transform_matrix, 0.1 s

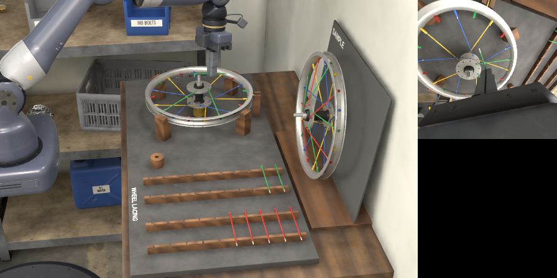R 621 147 184, -8 -18 -98, 44 -89 13, 1. Base. Camera 334 -1432 1036, 14 82 -56, 98 -17 0
matrix: 0.894 0.441 -0.079 0.621 0.422 -0.888 -0.183 0.147 -0.151 0.130 -0.980 0.184; gripper: 0.001
base: 0.000 0.000 0.000

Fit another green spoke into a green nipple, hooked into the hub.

matrix: 0.694 0.714 -0.095 0.614 0.693 -0.697 -0.183 0.204 -0.197 0.061 -0.979 0.182; gripper: 0.000
